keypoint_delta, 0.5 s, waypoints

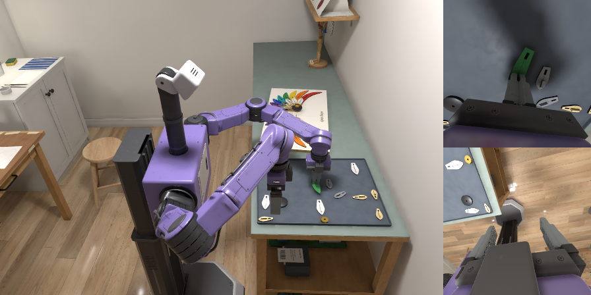R 111 741 742, 0 100 0, -9 0 -100, 94. L 338 1010 1105, 0 100 0, 99 0 -11, 5. Base. Camera 1893, -4 59 81, 100 6 0

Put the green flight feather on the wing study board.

R499500500 L475446606494499498503499501 B500500500
